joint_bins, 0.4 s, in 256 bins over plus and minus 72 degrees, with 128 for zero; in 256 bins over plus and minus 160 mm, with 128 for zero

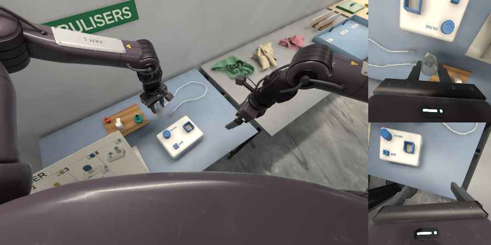R joints 99 70 -104 127 -68 -2 93, 414 -214 1041, 16 22 -96, 80 -60 0, 110. L joints 105 20 -127 90 -58 14 26, 509 115 971, -1 1 -100, -72 69 1, 41. Torso joints 832. Base. Camera 122 -2 1525, 48 -1 -88, -2 -100 0

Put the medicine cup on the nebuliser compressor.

128 128 128 128 128 128 128 255 133 113 129 133 132 131 94 89 128 128 128 128
